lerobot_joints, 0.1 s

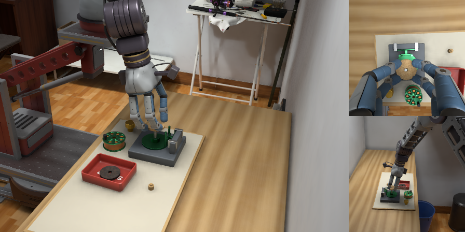R joints 55 47 92 22 37 15, 676 -496 92, 25 4 -97, 5 -100 -3, 20, tips 19 -18 146, 18 18 146, -18 18 146, -18 -20 146. Torso joints 450. Base. Camera 964 -1209 561, -27 82 -51, 94 34 4
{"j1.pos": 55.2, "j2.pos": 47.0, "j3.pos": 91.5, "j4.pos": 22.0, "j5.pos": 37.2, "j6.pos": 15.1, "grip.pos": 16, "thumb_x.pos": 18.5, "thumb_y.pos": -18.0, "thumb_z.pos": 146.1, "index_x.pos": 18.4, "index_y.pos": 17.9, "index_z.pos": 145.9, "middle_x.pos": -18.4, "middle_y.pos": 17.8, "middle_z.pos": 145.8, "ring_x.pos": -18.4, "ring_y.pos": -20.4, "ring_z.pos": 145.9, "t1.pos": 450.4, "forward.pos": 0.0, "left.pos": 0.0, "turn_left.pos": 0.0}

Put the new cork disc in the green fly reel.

{"j1.pos": 55.2, "j2.pos": 47.5, "j3.pos": 91.5, "j4.pos": 22.3, "j5.pos": 36.7, "j6.pos": 14.7, "grip.pos": 4, "thumb_x.pos": 17.8, "thumb_y.pos": -12.0, "thumb_z.pos": 144.2, "index_x.pos": 18.4, "index_y.pos": 4.9, "index_z.pos": 140.9, "middle_x.pos": -17.4, "middle_y.pos": 9.5, "middle_z.pos": 143.5, "ring_x.pos": -17.4, "ring_y.pos": -8.4, "ring_z.pos": 142.7, "t1.pos": 450.4, "forward.pos": -0.2, "left.pos": 0.0, "turn_left.pos": 0.0}
